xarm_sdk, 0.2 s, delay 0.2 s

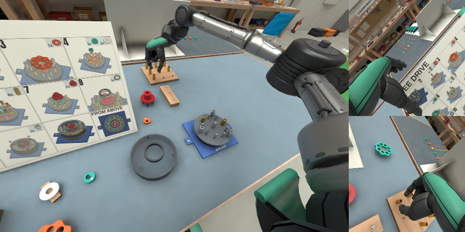R 683 -214 879, -1 1 -100, 77 64 -1, 11, tips 15 28 125, 15 65 125, 7 44 75, -10 40 66, -21 39 59. L 531 256 1113, 17 -6 -98, -92 34 -18, 96, tips 15 12 123, 21 -106 124, 4 -106 125, -13 -107 122, -28 -104 102. Base. Head -26 35. Camera 196 -39 1166, 55 -36 -75, -42 -90 12
right.set_servo_cartesian([682.9, -213.8, 878.9, -179.5, -0.8, 129.5])
right.set_gripper_position(96)
right.move_thumb(14.6, 28.5, 124.5)
right.move_index(15.4, 65.2, 125.0)
right.move_middle(6.6, 43.6, 74.5)
right.move_ring(-9.9, 40.2, 65.8)
right.move_little(-21.4, 38.8, 59.1)
left.set_servo_cartesian([530.8, 256.1, 1113.2, -169.7, 0.3, -110.1])
left.set_gripper_position(850)
left.move_thumb(15.1, 12.0, 123.1)
left.move_index(21.1, -105.7, 124.2)
left.move_middle(4.0, -106.2, 125.3)
left.move_ring(-12.5, -106.9, 121.6)
left.move_little(-28.1, -104.4, 102.2)
base.move(0.0, 0.0, 0.0)
head.move(-26.1, 35.0)

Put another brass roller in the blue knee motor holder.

right.set_servo_cartesian([693.3, -212.2, 866.6, -179.8, -0.2, 127.3])
right.set_gripper_position(97)
right.move_thumb(14.7, 28.4, 124.5)
right.move_index(15.3, 64.9, 125.0)
right.move_middle(6.5, 43.5, 74.6)
right.move_ring(-10.1, 39.8, 65.7)
right.move_little(-21.2, 39.3, 58.3)
left.set_servo_cartesian([530.4, 255.8, 1113.5, -169.7, 0.3, -110.1])
left.move_thumb(15.0, 12.0, 123.1)
left.move_middle(3.9, -106.2, 125.3)
base.move(0.1, -0.2, 0.0)
